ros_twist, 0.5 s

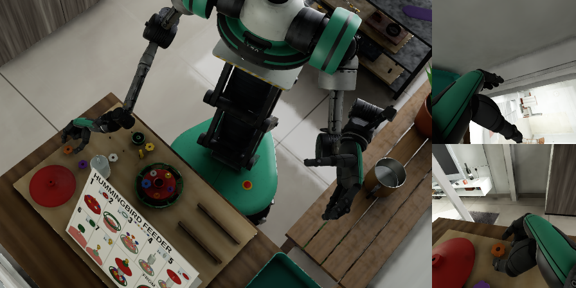R 506 -425 47, 72 -17 -67, -23 -97 0, 26, tips 14 18 124, 15 74 125, 7 44 74, -10 40 66, -21 39 59. L 529 322 673, 83 -55 10, -55 -78 31, 96, tips 15 12 123, 21 -106 124, 4 -106 125, -13 -107 122, -28 -104 102. Base. Camera 1011 224 1628, -43 -13 -89, -47 88 10

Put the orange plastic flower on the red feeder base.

right_twist: {linear: {x: 0.011, y: -0.003, z: -0.015}, angular: {x: 0.00, y: 0.00, z: 0.00}}
right_gripper: {position: 0.026}
right_thumb: {thumb_x: 0.000, thumb_y: 0.000, thumb_z: 0.000}
right_index: {index_x: 0.000, index_y: 0.000, index_z: 0.000}
right_middle: {middle_x: 0.000, middle_y: 0.000, middle_z: 0.000}
right_ring: {ring_x: 0.000, ring_y: 0.000, ring_z: 0.000}
right_little: {little_x: 0.000, little_y: 0.000, little_z: 0.000}
left_twist: {linear: {x: 0.000, y: 0.000, z: 0.000}, angular: {x: 0.00, y: 0.00, z: 0.00}}
left_gripper: {position: 0.096}
left_thumb: {thumb_x: 0.000, thumb_y: 0.000, thumb_z: 0.000}
left_index: {index_x: 0.000, index_y: 0.000, index_z: 0.000}
left_middle: {middle_x: 0.000, middle_y: 0.000, middle_z: 0.000}
left_ring: {ring_x: 0.000, ring_y: 0.000, ring_z: 0.000}
left_little: {little_x: 0.000, little_y: 0.000, little_z: 0.000}
cmd_vel: {linear: {x: 0.000, y: 0.000}, angular: {z: 0.000}}
